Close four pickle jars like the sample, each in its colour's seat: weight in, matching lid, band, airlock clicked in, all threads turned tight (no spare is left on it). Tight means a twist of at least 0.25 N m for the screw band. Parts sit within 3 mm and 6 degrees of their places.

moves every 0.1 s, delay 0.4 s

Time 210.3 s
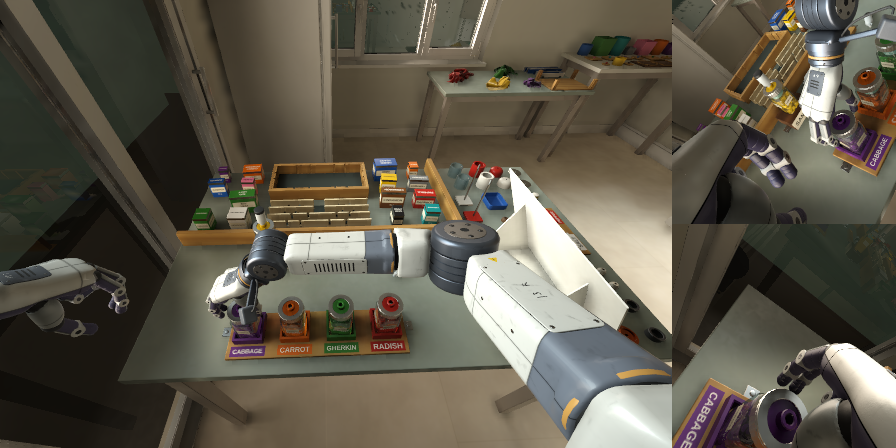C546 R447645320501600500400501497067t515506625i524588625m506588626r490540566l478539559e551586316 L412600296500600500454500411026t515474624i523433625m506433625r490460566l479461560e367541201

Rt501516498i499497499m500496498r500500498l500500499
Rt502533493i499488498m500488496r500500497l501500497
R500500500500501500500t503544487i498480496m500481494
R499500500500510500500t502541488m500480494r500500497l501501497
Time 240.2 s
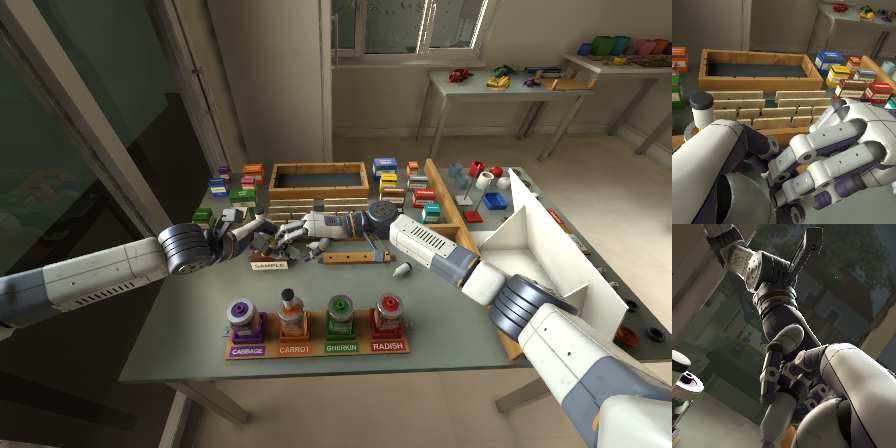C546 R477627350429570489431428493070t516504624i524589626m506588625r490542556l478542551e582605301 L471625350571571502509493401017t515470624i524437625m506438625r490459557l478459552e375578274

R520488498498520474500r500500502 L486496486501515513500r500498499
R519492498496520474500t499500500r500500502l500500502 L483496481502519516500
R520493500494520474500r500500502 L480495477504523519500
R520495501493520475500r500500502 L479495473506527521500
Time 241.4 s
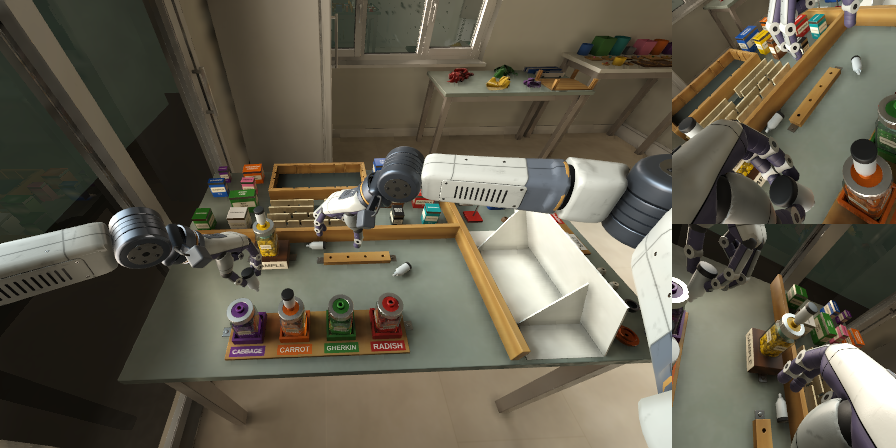C546 R503615351499600500411499546075t515502624i524591626m506591626r490540566l479539560e601554310 L453624328516598488446499416017t515470624i524437625m506438625r490457555l478458551e367561264

hold
hold
L500503500501500497500
L499506500502500494500
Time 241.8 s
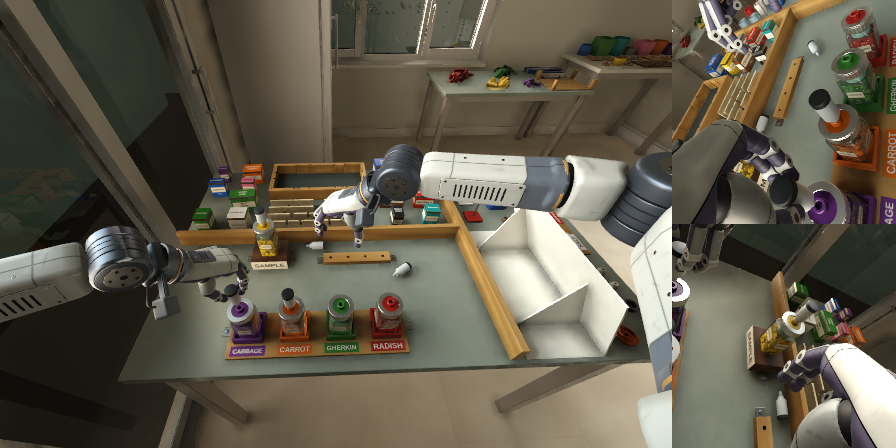C546 R503615351500600500411500546075t515502624i524591626m506591626r490540566l479539560e601554311 L447627321500600500426500433017t515470624i524437625m506438625r490457555l478458551e364560257

L499510500501500495500
L500511500
hold
L500505500
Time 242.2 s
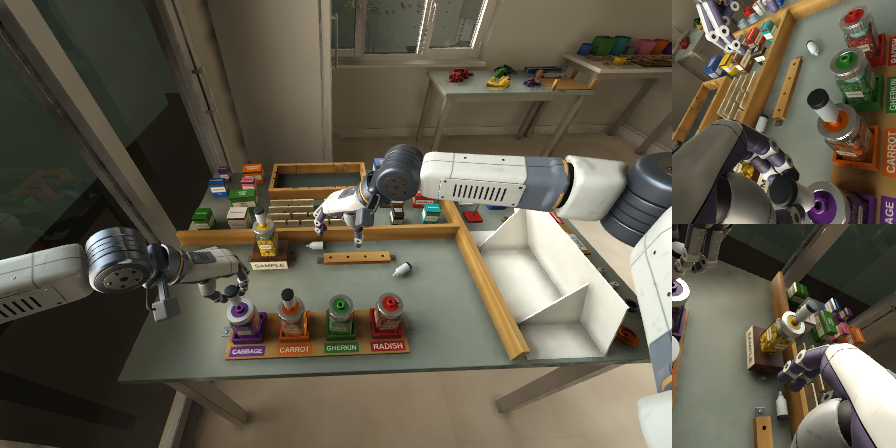C546 R503615351500600500411500546075t515502624i524591626m506591626r490540566l479539560e601554310 L447627321501600500426501433017t515470624i524437625m506438625r490457555l478458551e364560257

hold
hold
L499498500
L499493500e499494499
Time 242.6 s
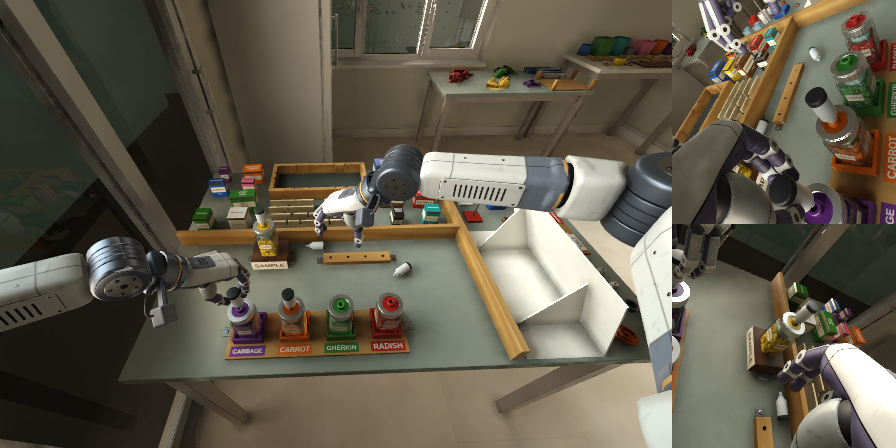C546 R503615351500600500411500546075t515502624i524591626m506591626r490540566l479539560e601554311 L447630322506600502426505433017t515470624i524438625m506438625r490457555l478458551e364561256

L500492501
hold
hold
hold
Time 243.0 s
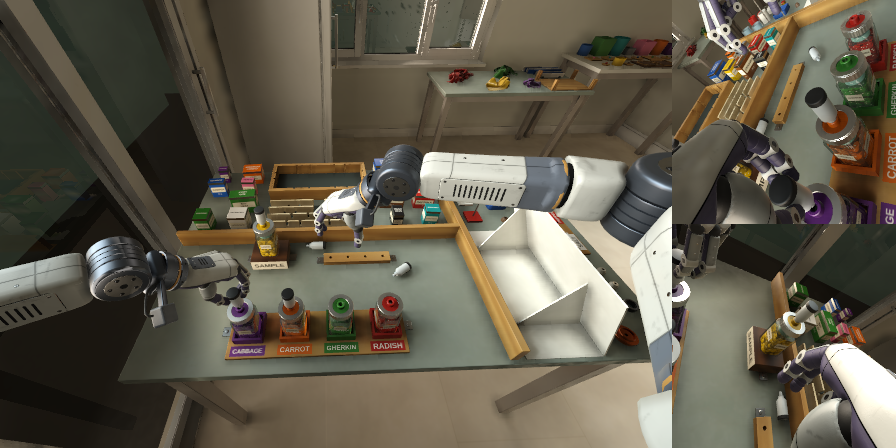C546 R503615351500600500411500546075t515502624i524591626m506591626r490540566l479539560e601554311 L447629321505600501426505433017t515470624i524437625m506438625r490457555l478458551e364561256

hold
L499502500t501484495
L500504501
L500507500
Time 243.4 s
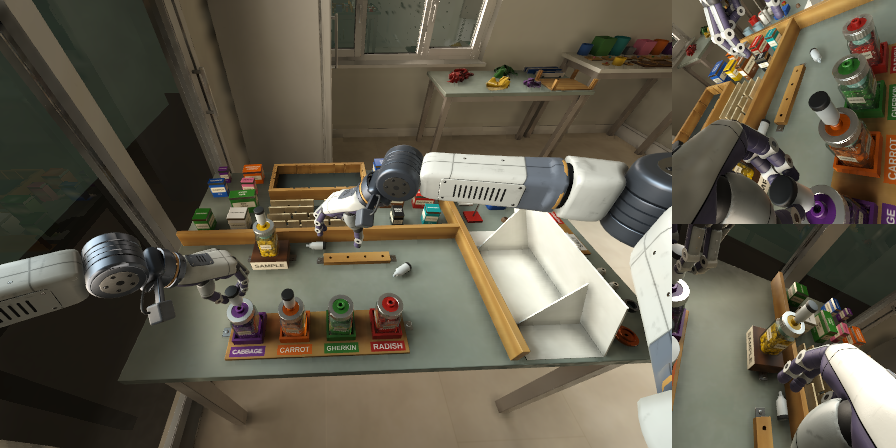C546 R503615351500600500411500546075t515502624i524591626m506591626r490540566l479539560e601554310 L447628321505600501426505433017t515470624i524437625m506438625r490457555l478458551e364560256

L500510500
L500508500
hold
hold
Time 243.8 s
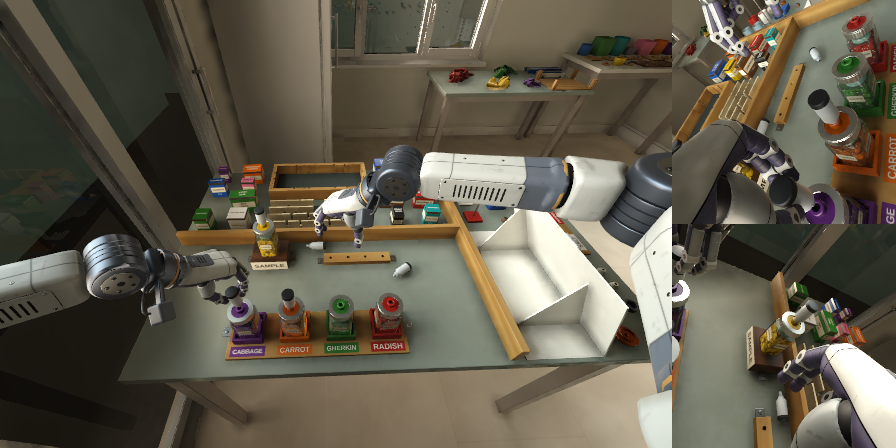C546 R503615351500600500411500546075t515502624i524591626m506591626r490540566l479539560e601554310 L447629321505600501426505433017t515470624i524437625m506438625r490457555l478458551e364560256

hold
L499495500
L499487500
L500487500
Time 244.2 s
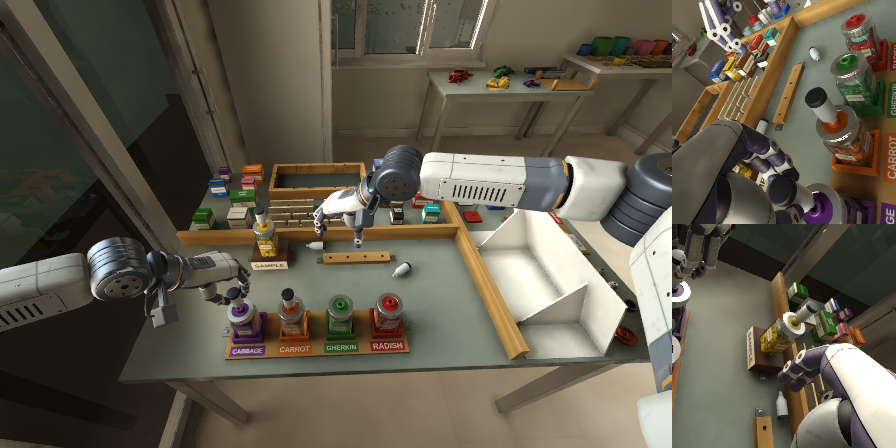C546 R503615351500600500411500546075t515502624i524591626m506591626r490540566l479539560e601555311 L447630322506600502426505433017t514470624i524438625m506438625r490457555l478458551e364561257

L500494500
hold
hold
L500500500
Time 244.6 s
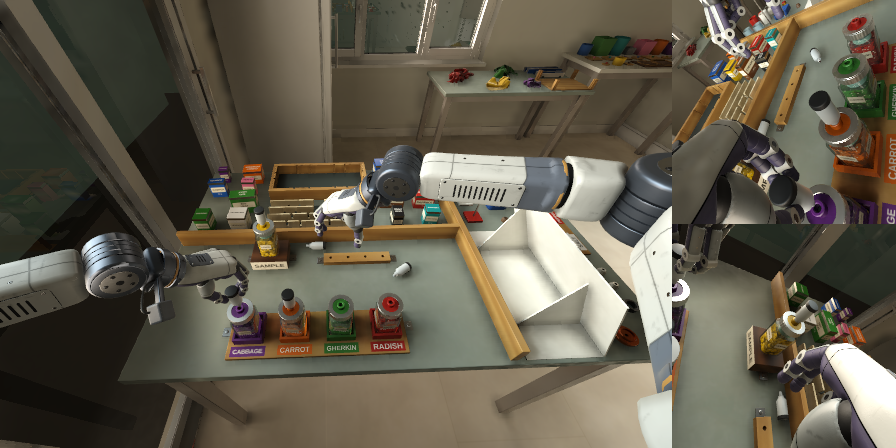C546 R503615351500600500411500546075t515502624i524591626m506591626r490540566l479539560e601554310 L447627321505600501426505433017t514470624i524438625m506438625r490457555l478458551e364560255

L500502500
L501506499
L501510499
L500512499
L500510500
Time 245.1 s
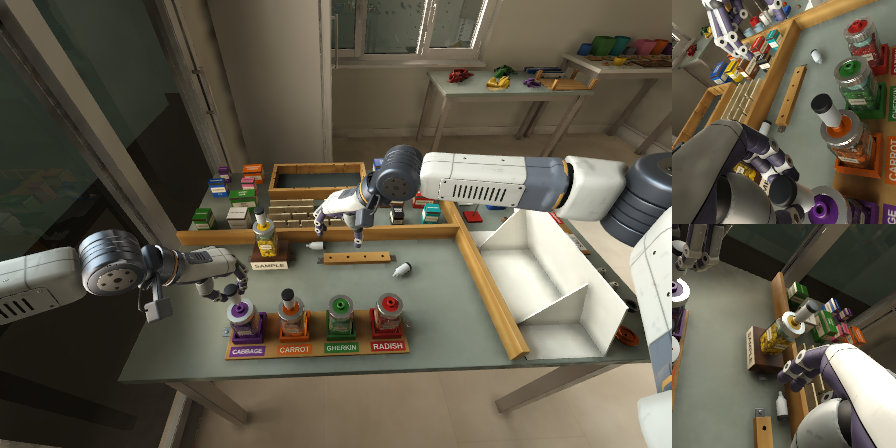C546 R503615351500600500411500546075t515502624i524591626m506591626r490540566l479539560e601554310 L447626321505600501426505433017t514470624i524438625m506438625r490457555l478458551e364560255

L500506500
hold
hold
hold
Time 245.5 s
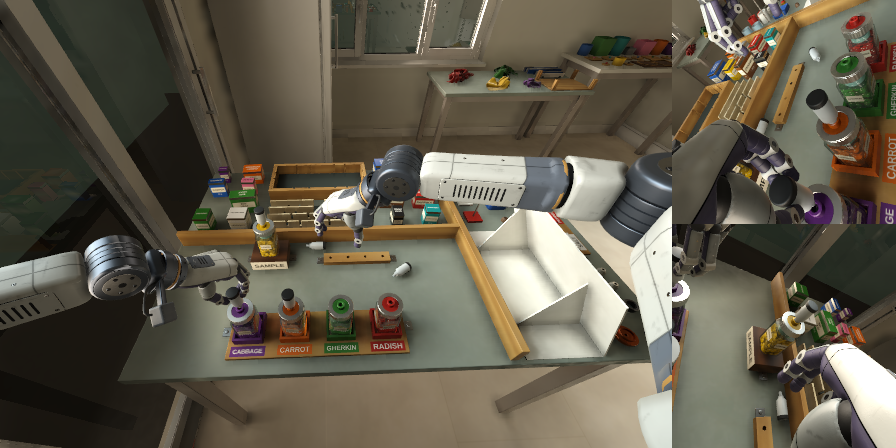C546 R503615351500600500411500546075t515502624i524591626m506591626r490540566l479539560e601554310 L447629321505600501426505433017t514470624i524438625m506438625r490457555l478458551e364561256

L499497500
L499491500
L500491501
hold
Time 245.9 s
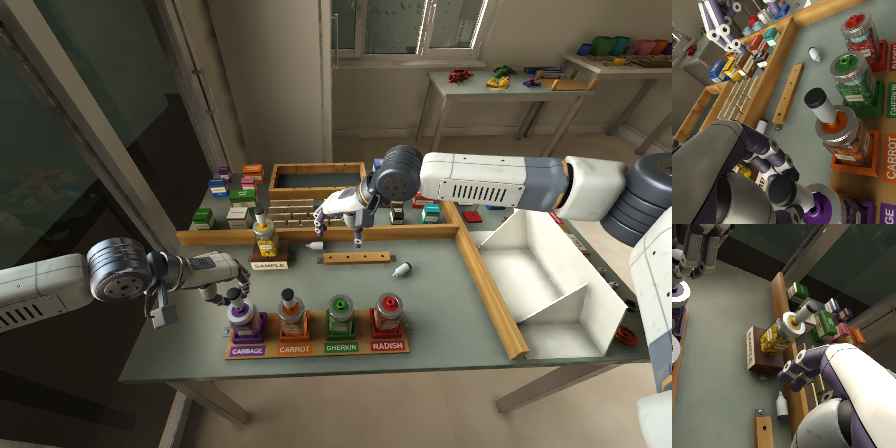C546 R503615351500600500411500546075t515502624i524591626m506591626r490540566l479539560e601554311 L447630321506600502426505433017t514470624i524438625m506438625r490457555l478458551e364561256

hold
hold
hold
L500502500
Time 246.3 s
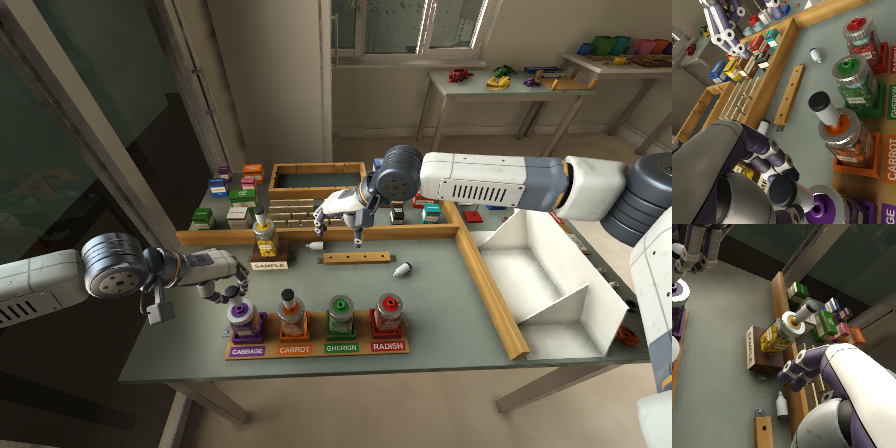C546 R503615351500600500411500546075t515502624i524591626m506591626r490540566l479539560e601554310 L447627321505600501426505433017t514470624i524438625m506438625r490457555l478458551e364560255

L500504500
L500508499
L500510499
L500508500
hold
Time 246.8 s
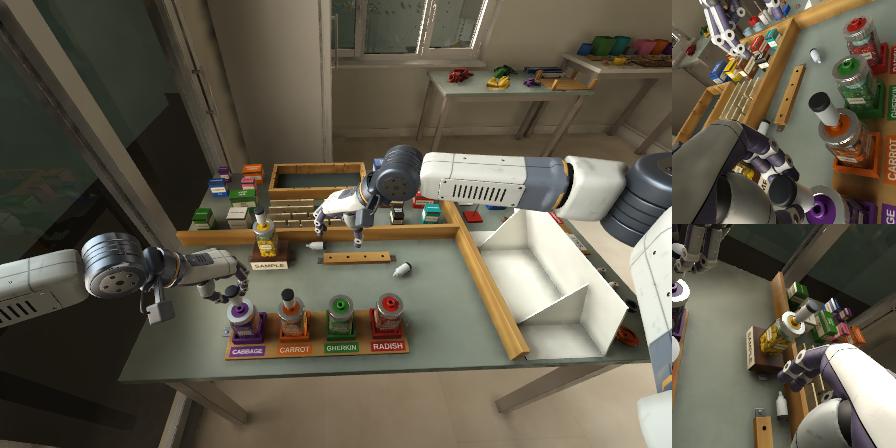C546 R503615351500600500411500546075t515502624i524591626m506591626r490540566l479539560e601554310 L447627321505600501426505433017t514470624i524438625m506438625r490457555l478458551e364560255

L499504500t503485496i498509497
hold
hold
L499495500
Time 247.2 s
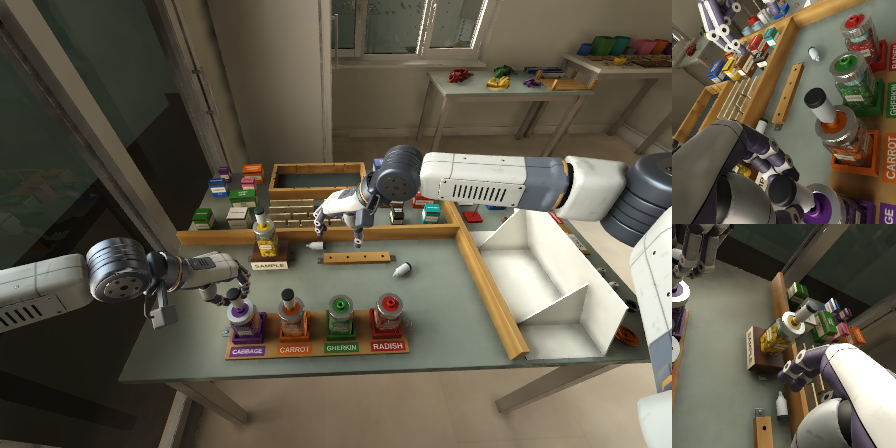C546 R503615351500600500411500546075t515502624i524591626m506591626r490540566l479539560e601554311 L447630321506600502426505433017t514470624i524438625m506438625r490457555l478458551e364561256

L500488500
L500488501
hold
hold
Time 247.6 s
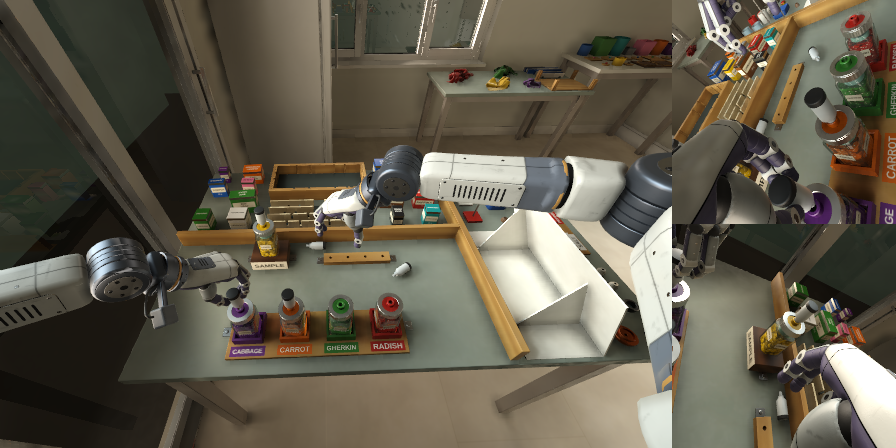C546 R503615351500600500411500546075t515502624i524591626m506591626r490540566l479539560e601554311 L447630321506600502426505433017t514470624i523438625m506438625r490457555l478458551e364561256

hold
hold
L500503500499500502500
L500505500498500504500
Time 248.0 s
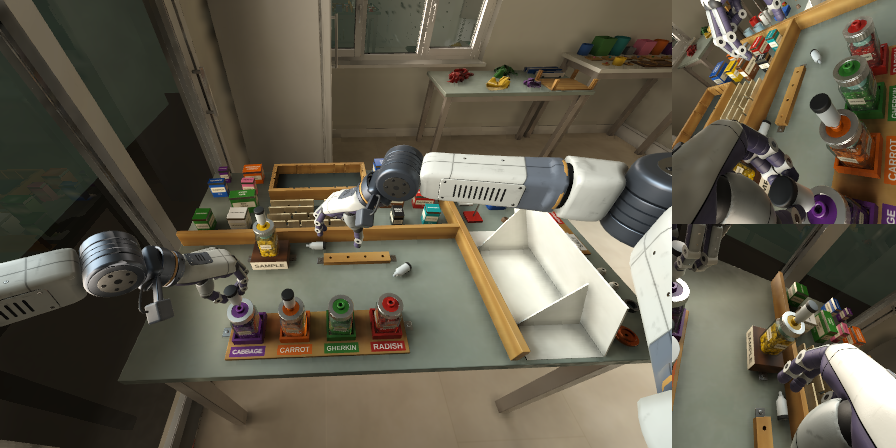C546 R503615351500600500411500546075t515502624i524591626m506591626r490540566l479539560e601554310 L447626321505600501426505433017t515471624i523438625m506439625r490457555l478458551e364560255

L501506500498500504500t501483495i499509497m500506498
L501506501
L500508500
L499509500
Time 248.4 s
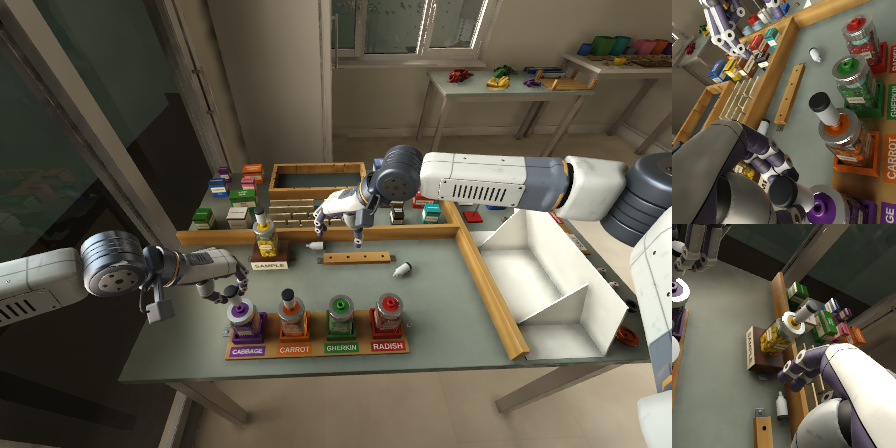C546 R503615351500600500411500546075t515502624i524591626m506591626r490540566l479539560e601554310 L447627321504600501426503433017t515471624i523438625m506439625r490457555l478458551e364560255

hold
hold
hold
L501504500t503480493i498511496m500509496r500500501
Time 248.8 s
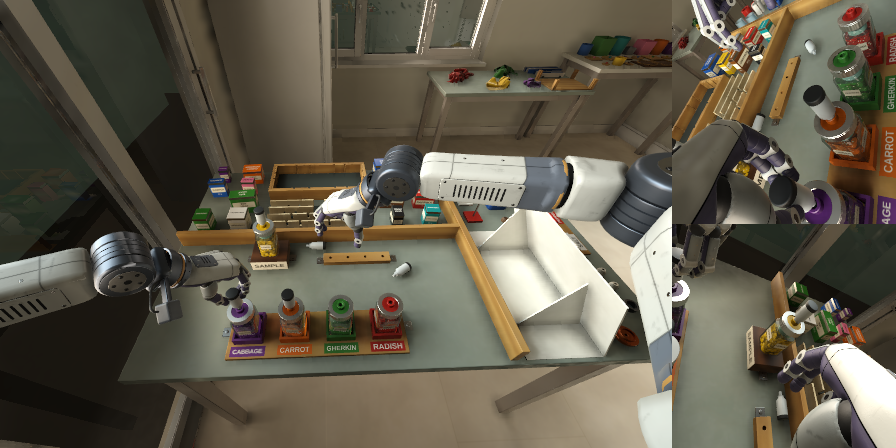C546 R503615351500600500411500546075t515502624i524591626m506591626r490540566l479539560e601554310 L447630321501600499426500433017t514470624i524438625m506438625r490457555l478458551e364561258

L500508500t504468486i497517493m500515492
L500511500t505462482i497521492m499518491
L500512500t505461481i497521491m499518491e501500504
L500515500
L499517500i495519492m499519490r500500499
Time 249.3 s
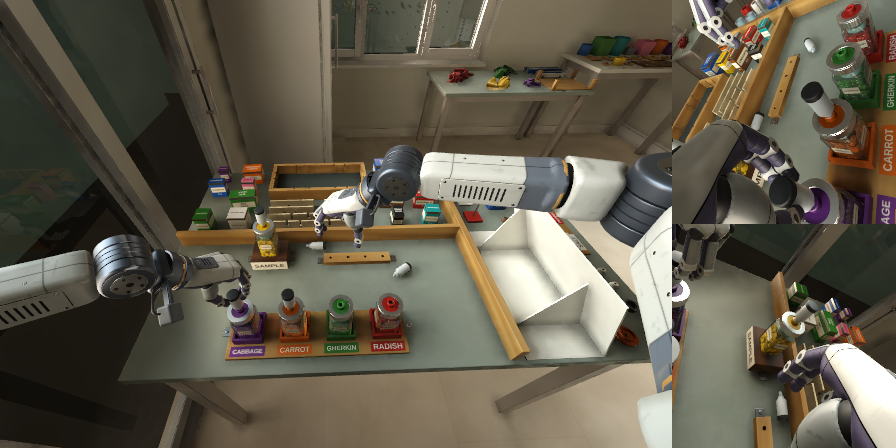C546 R503615351500600500411500546075t515502624i524591626m506591626r490540566l479539560e601554310 L447631321501600499426500433017t514470624i524438625m506438625r490457556l478458551e365562258

L499517500m498519491
L499515500
L499509501
L498502501
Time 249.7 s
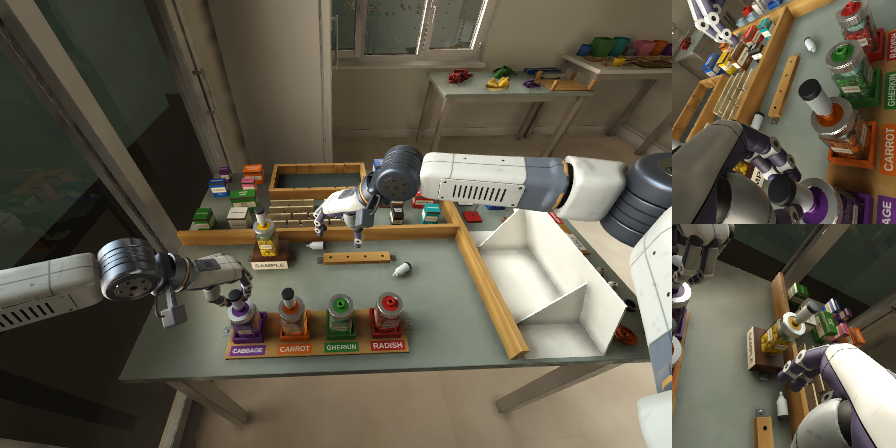C546 R503615351500600500411500546075t515502624i524591626m506591626r490540566l479539560e601555312 L447633322501600501426502433015t514469623i526440625m507438625r490457556l478458551e365562260

L499497501
L499494501
L500494500
hold
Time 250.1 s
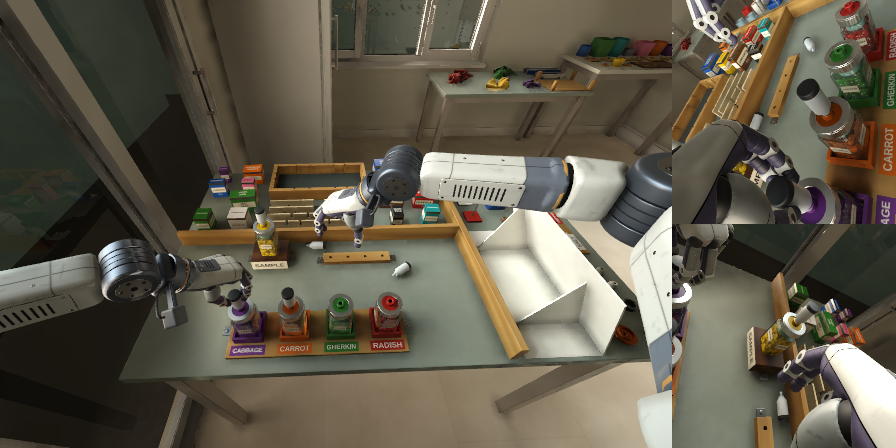C546 R503615351500600500411500546075t515502624i524591626m506591626r490540566l479539560e600555312 L447633322501600500426501433015t512469623i524440624m505439624r490457556l478458551e365562260

hold
L500498500
hold
L500500500
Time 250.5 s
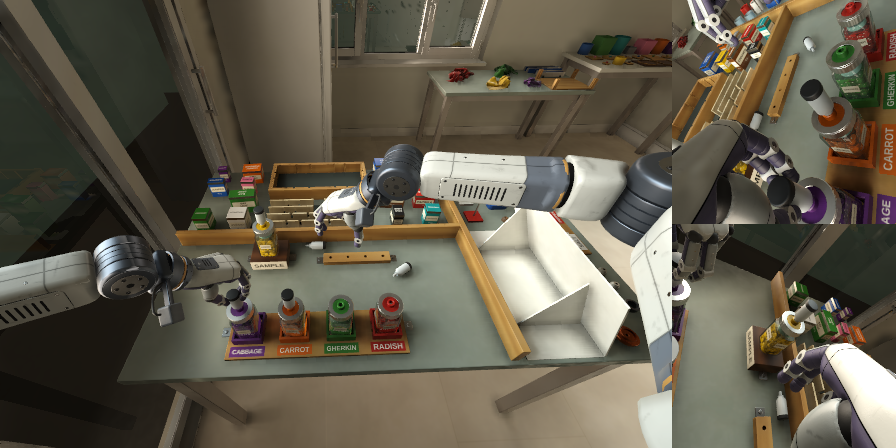C546 R503615351500600500411500546075t515502624i524591626m506591626r490540566l479539560e601554310 L447631321501600499426500433015t512469623i524439625m505438625r490457556l478458551e365561258

L500503500
L500504499t504479493i498510496m501510495
L500504500t500501500i500501500m500501500
Lt500502500i500498500m500498500
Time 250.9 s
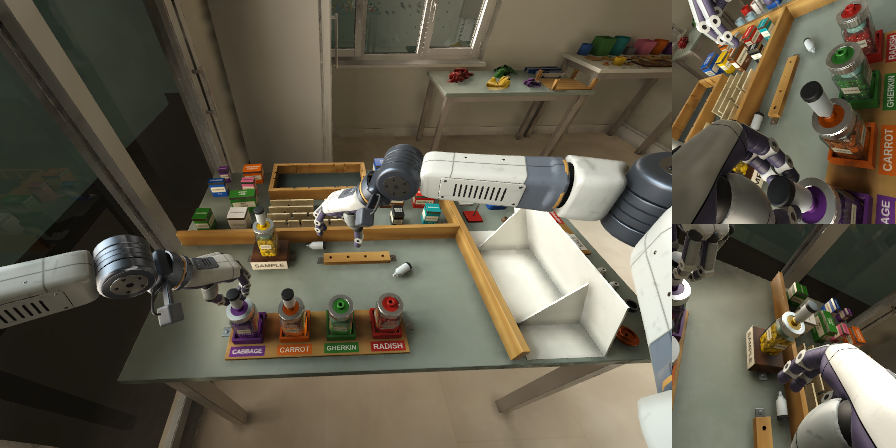C546 R503615351500600500411500546075t515502624i524591626m506591626r490540566l479539560e601554310 L447631321501600499426500433015t512469623i524439625m505438625r490457556l478458551e365561258

Lt500503500i500496500m499496500
Lt501508500i500490500m500490500r500501502l500501501
Lt502509500i500488500m501490500r500503503l501503503
Lt502506500i500494500m501494500r500501505l500501504
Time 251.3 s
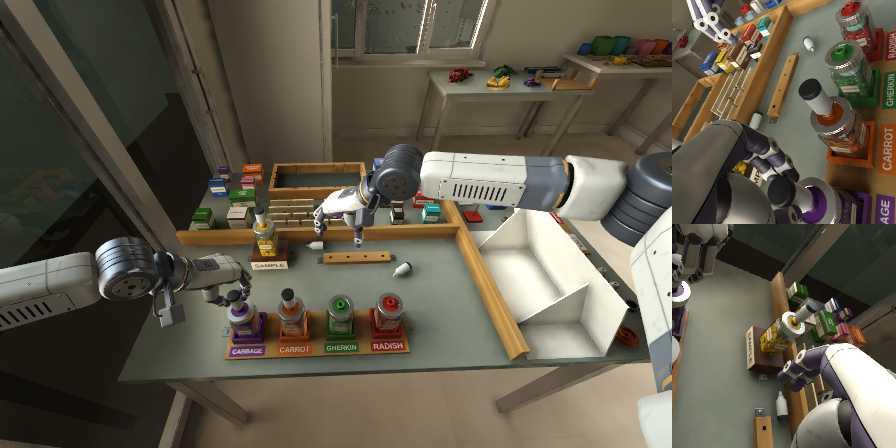C546 R503615351500600500411500546075t515502624i524591626m506591626r490540566l479539560e601554310 L447632321501600499426501433017t512470624i524438625m505438625r490457556l478458551e365561259

Lt502501500r500501503l501501503
Lr500499505l500499504
R501501500500502500500 L500498499r500501505l501501504
R508508503500511500500 L500486499m501500500r500501505l501501504
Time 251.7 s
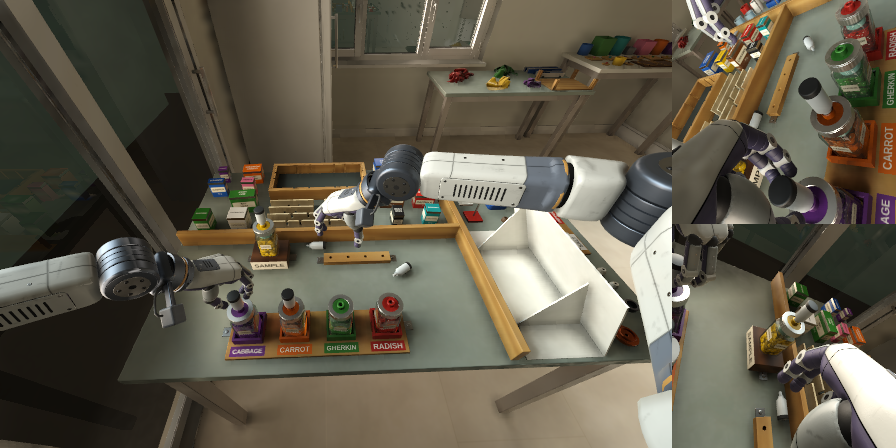C546 R503615351500600500411500546075t515502624i524591626m506591626r490540566l479539560e601554310 L447633321501600499426500433034t513478624i524429625m505429625r490458557l478460552e365561259

R518517506500522500500 L496473499
R527524508500532500500 L484468494500498500500l500500501
R532528509500538500500 L469470487500496500500
R532529509500541500500e509518493 L457475481500494500500
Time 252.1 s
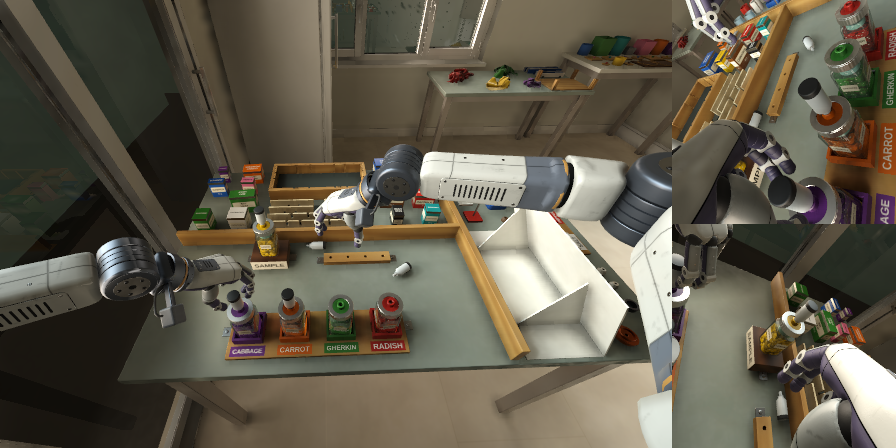C546 R503615351500600500412500547075t515502624i524591626m506591626r490540566l479539560e601554310 L447632321501600499426500433036t515479624i524428625m506427625r490459563l478460557e365561259

R532529510501541500500 L452480479500494501500
R532529511501542500500 L449485479500494501500
R533530511501542500500 L450487480500495500500
R533530511500542500500e492522501 L451488480500495500500
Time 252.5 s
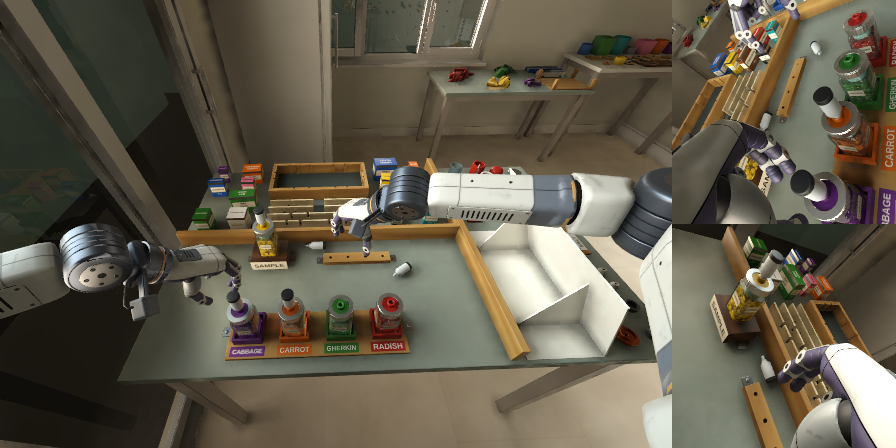C546 R513623354500600500437500577075t515502624i524591626m506591626r490540566l479539560e605559307 L441621319501600499428500431036t515479624i524428625m507427625r490460566l479461559e362557249

R533531511500541499500e489519503 L454489481500495501500e508499451
R533531511500541499500e486520504 L461492484500495501500e508502462
R533530511500541499500e485520504 L471494488
R532529511500541499500 L484497494499498500500
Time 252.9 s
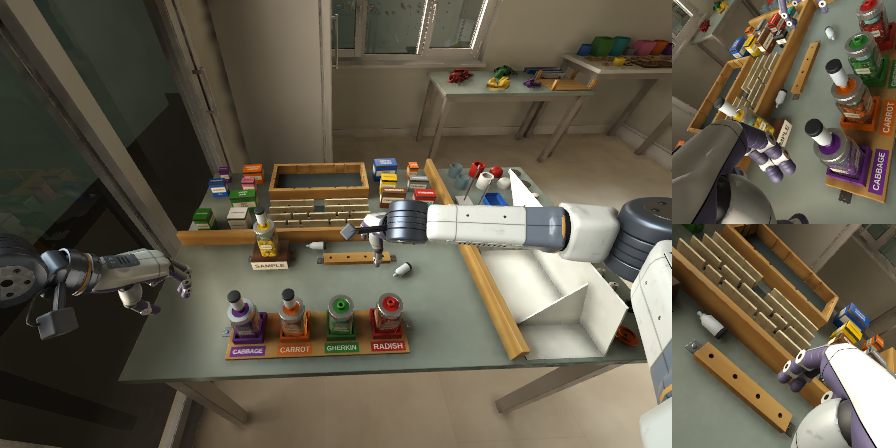C546 R526635358499600501489499599075t515502624i524591626m506591626r490540566l479539560e606568306 L421615310501600500434500425036t515479624i524428625m507427625r490460566l479461559e361554225

R531528511500539499500
R525524508500532499500 L500500501
R519517506500524499500
R510509502500513499500
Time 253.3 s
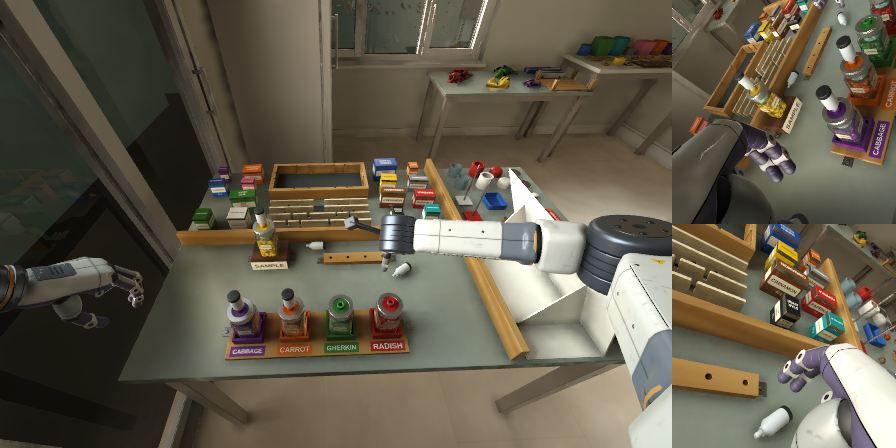C546 R539647363500600501545499590075t515502624i524591626m506591626r490540566l479539560e602576307 L405611304500600501438501421036t515479624i524428625m507427625r490460566l479461559e364554209

hold
R500500500500500500500
hold
hold
